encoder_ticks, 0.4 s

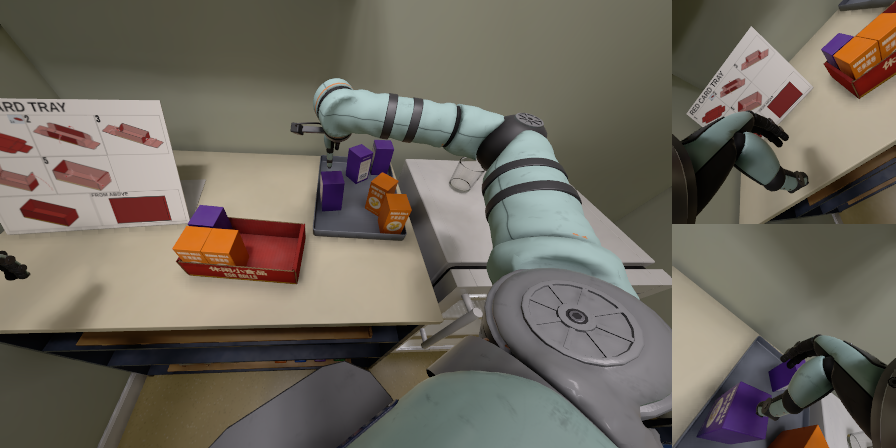R joints 80 72 -64 104 85 -106 123, 583 -313 170, 10 -4 -99, 79 -60 10, 61, tips 12 3 105, 18 76 106, 3 76 105. L joints 45 85 -26 121 98 -77 51, 477 289 162, 0 0 -100, -94 35 0, 49, tips 13 -9 104, 17 -71 105, 3 -70 105. Torso joints 233. Base. Head -30 43. Camera 136 -41 503, 53 -37 -76, -50 -86 7
2960,2862,1323,3235,3013,840,3445,61,12,3,105,18,76,106,3,76,105,2556,3013,1754,3428,3161,1174,2627,49,13,-9,104,17,-71,105,3,-70,105,233,0,0,2048,1704,2536

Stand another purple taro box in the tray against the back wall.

2934,2870,1331,3067,2998,858,3602,61,12,3,105,18,76,105,3,76,105,2556,3013,1754,3428,3161,1173,2627,49,12,-9,104,17,-70,105,3,-70,105,233,0,0,2048,1705,2536
